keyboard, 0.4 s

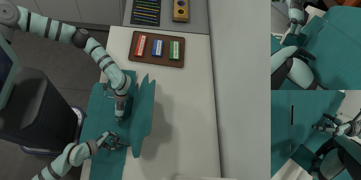R -44 882 148, 87 45 -20, 19 6 98, 0, tips 13 31 90, 16 43 91, 5 38 53. L -51 929 289, 0 100 -1, -1 1 100, 57, tips 13 9 102, 13 -85 105, 5 -36 62. Base. Camera 941, 3 91 42, 100 -3 0

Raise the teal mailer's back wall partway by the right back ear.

R> a7 f7 L> x15 index 1 1 0
